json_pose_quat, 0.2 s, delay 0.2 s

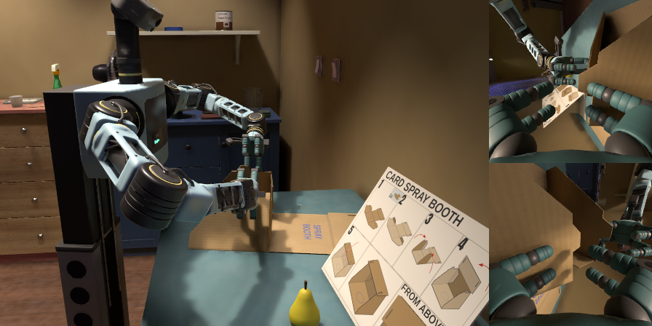R 364 25 126, 2 94 -33, 1 33 94, 41, tips 19 -29 113, 19 28 113, -19 29 113, -19 -28 113. L 365 102 194, -3 -94 -35, 1 35 -94, 41, tips 19 28 112, 19 -29 113, -19 -29 113, -19 29 113. Base. Camera 446 -1116 552, -8 96 -28, 100 8 -1
{"right": {"position": [0.364, 0.025, 0.126], "rotation": [0.003, 0.010, 0.817, 0.577], "gripper": 0.041, "thumb": [0.019, -0.029, 0.113], "index": [0.019, 0.028, 0.113], "middle": [-0.019, 0.029, 0.113], "ring": [-0.019, -0.028, 0.113]}, "left": {"position": [0.365, 0.102, 0.194], "rotation": [0.008, -0.013, -0.821, 0.571], "gripper": 0.041, "thumb": [0.019, 0.028, 0.112], "index": [0.019, -0.029, 0.113], "middle": [-0.019, -0.029, 0.113], "ring": [-0.019, 0.029, 0.113]}, "base": [0.000, 0.000, 0.000]}

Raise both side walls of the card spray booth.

{"right": {"position": [0.364, 0.002, 0.167], "rotation": [0.005, 0.011, 0.818, 0.576], "thumb": [0.019, -0.029, 0.114], "index": [0.019, 0.028, 0.112], "ring": [-0.019, -0.029, 0.113]}, "left": {"position": [0.365, 0.068, 0.143], "gripper": 0.042, "thumb": [0.019, 0.029, 0.114], "index": [0.019, -0.029, 0.114], "middle": [-0.019, -0.029, 0.114], "ring": [-0.019, 0.029, 0.114]}}
